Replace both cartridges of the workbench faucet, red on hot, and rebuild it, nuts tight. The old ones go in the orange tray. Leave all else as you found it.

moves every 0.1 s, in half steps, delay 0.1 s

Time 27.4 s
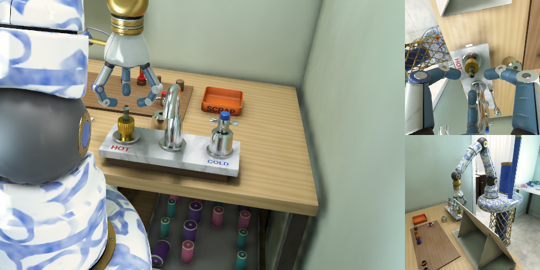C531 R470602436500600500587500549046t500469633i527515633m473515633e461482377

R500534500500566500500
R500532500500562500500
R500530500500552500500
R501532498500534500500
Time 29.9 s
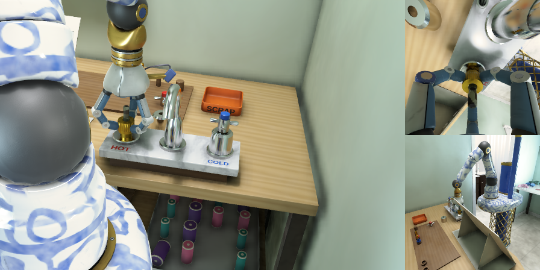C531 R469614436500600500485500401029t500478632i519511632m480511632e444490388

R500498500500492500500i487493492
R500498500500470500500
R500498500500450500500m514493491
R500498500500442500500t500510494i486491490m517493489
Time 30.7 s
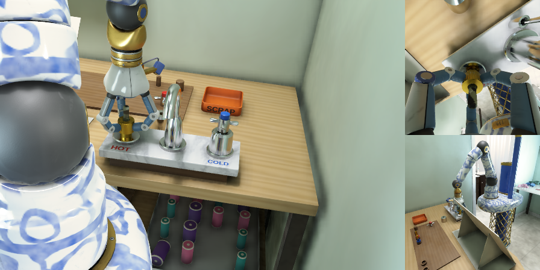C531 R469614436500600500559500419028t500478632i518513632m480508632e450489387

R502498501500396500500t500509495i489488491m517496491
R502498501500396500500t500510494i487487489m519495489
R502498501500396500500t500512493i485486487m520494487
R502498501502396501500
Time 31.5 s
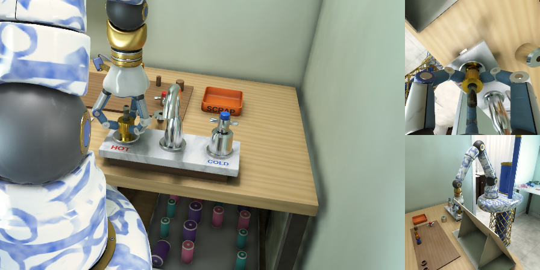C531 R469614436500600500587500550028t500478632i519512632m481509632e462487386

R500498500500398500500
R500498500500396500500
R500498500500396500500
R500498500500396500500
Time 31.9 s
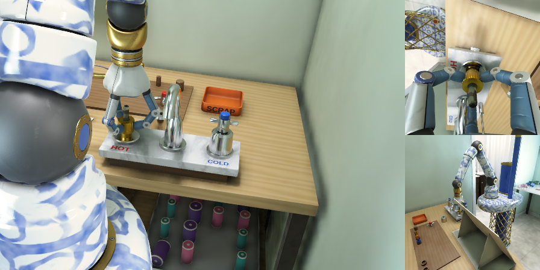C531 R469614436500600500527500596028t500478632i519512632m481509632e468487385

R500498500500396500500e533502495
R500498500500396500500
R500498500502398501500i484485487m519495488
R501498498502398501500
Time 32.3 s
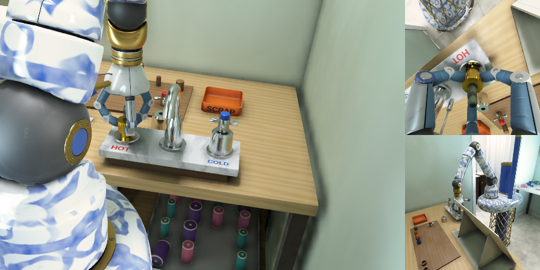C531 R469614436500600499452500588028t500478632i520511632m481509632e474488385

R501498498500396500500
R501498498500396500500
R501498498500396500500t500508496i488490492m513496493
R502498499500396500500t500502499i497497499m503499499
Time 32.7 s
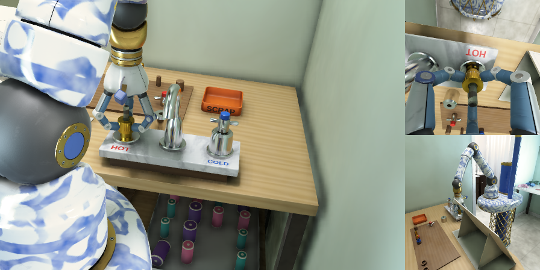C531 R469614436500600500402500520028t500478632i520511632m482510632e481489384

R502498499500422500500t500499500i500501500m499500500
R503498497500500500500t500498500i501501500m499500500
R501500498500572500500t500497500i501500499m499501499
R500500500500602500500t500497500i502500499m499500499
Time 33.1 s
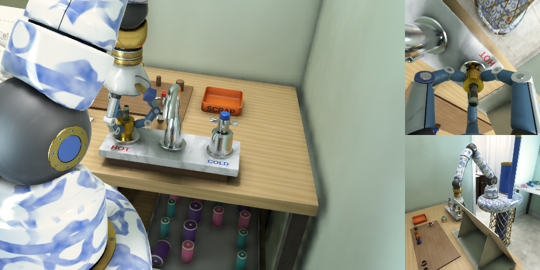C531 R469614436500600500400500503032t500476632i522513633m479512633e481489384

R500500500500606500500t500497500i502501499m498501499
R500498500500604500500i502501500
R500498500500604500500
R500500500500604500500m499501500
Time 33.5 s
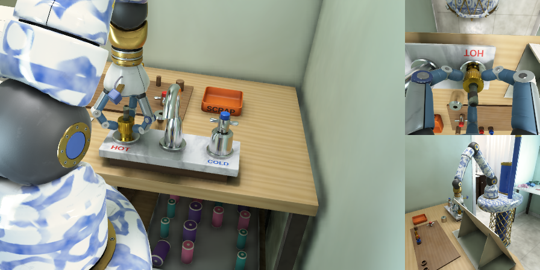C531 R469614436500600500438500579037t500473632i524513632m478512632e474488384

R500500500500604500500
R500500500500604500500m499501501
R500500500500604500500t500500501
R500500500500604500500
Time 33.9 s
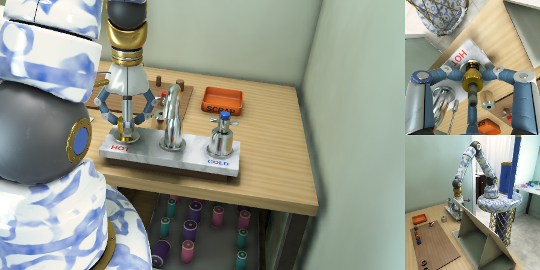C531 R469614436500600500512500599038t500473632i524513632m477513633e468487385

R500500500500604500500
R500500500500604500500
R501498498500606500500
R501498498500604500500
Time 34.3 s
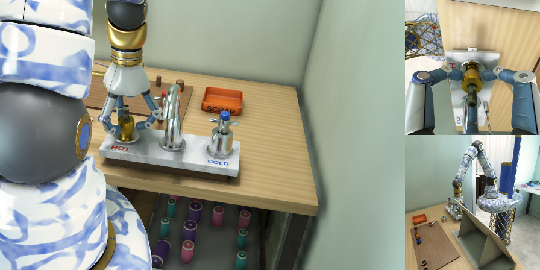C531 R470614436500600500579500562038t500473633i524513632m477513633e462487385

R500500500499604502500
R500500500499604502500e482502505
R500500500500604500500
R500500500498604499500
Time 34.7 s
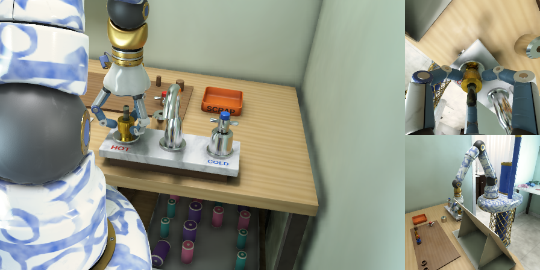C531 R470614436500600500599500489038t500473633i524513632m477513633e457487386

R498500499498604499500
R500500500500604500500
R500500500500604500500
R500500500500604500500
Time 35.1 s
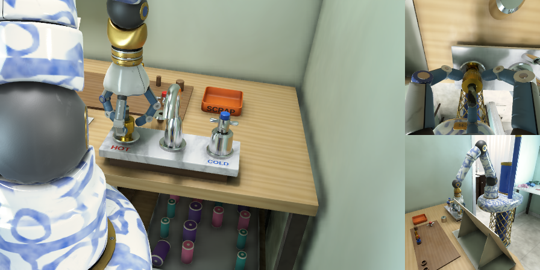C531 R470614436499600500570500428038t500473633i524513632m477513633e451488387

R500500500498604499500t500504500i497499501m504498500
R500500500498604499500t500505500i496498501m505498500
R500500500500592500500t500505500i496498500m505498500
R500500500500552500500t500504500i495497500m500499500
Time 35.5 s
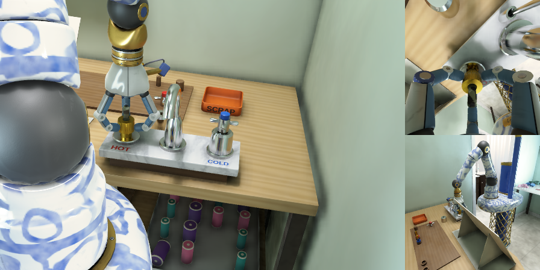C531 R469614436500600500500500400032t500476633i521512633m479513633e444490388

R500500500500516500500t500499499i498499499m502498499
Rt500505496i491495494m509494494
Rt500509494i486492490m515491490
R500498500501486498500t500508495i488493492m513492491
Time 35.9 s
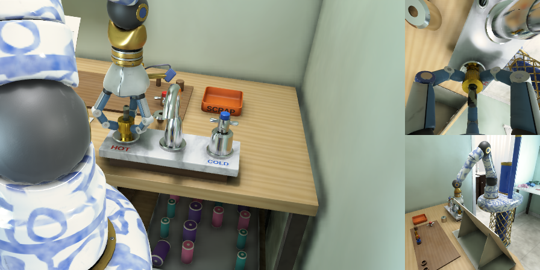C531 R469614436499600500485500401028t500478632i519511632m481511632e444490388

R502498501501448498500t500506497i490495494m511494494
R502498501500412500500t500505497i491495495m510495494
R502498501500398500500t500506497
R500498500500394500500i490494494m511494493
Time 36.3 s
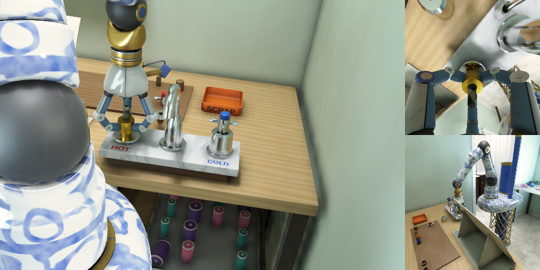C531 R469614436500600500539500408028t500478632i519511632m481511632e448489387

R500496500500394500500t500507496i489494493m512494493
R500496500500396500500
R500498500500396500500i490495494m511494493
R502498501500396500500t500506496
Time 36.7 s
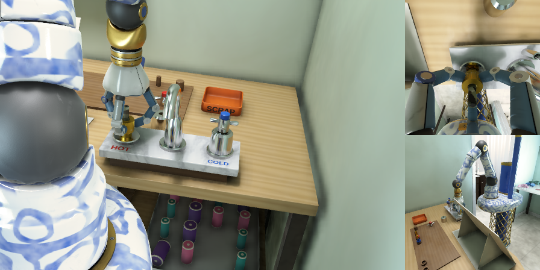C531 R469614436500600500593500462028t500478632i519510632m481511632e454488387

R502496501502396501500
R502496501502396501500
R500496500500394500500e535498494
R500496500500394500500
